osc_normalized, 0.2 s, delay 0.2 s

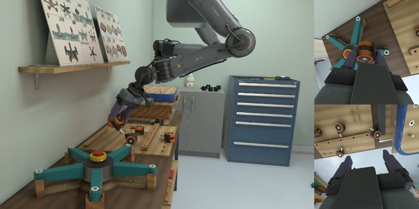R 170 -330 312, 0 0 -100, 0 -100 0, 94. L 255 262 215, 53 1 -85, -49 -81 -32, 54. Base. Camera -43 1246 474, 14 -97 -19, -99 -14 3

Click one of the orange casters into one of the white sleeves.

[0.000, 0.000, 0.000, 0.000, 0.000, 0.000, -1.00, -0.023, 0.359, -0.052, 0.121, -0.165, 0.382, 0.07, 0.000, 0.000, 0.000]
